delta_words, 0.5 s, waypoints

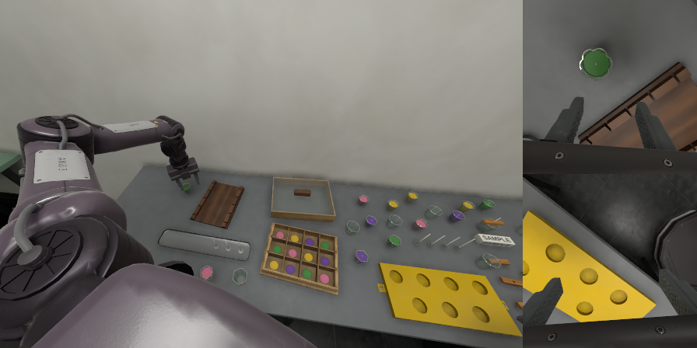R 564 550 17, 0 100 0, -80 0 -59, 110. L -312 626 531, 1 100 -1, 87 0 48, 58. Base. Head 32 46. Camera 1566, 0 73 69, 100 0 0

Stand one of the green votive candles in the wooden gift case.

R right 0 tipaway 0 L left 37 down 22 away 25 ccw 1 B500500500
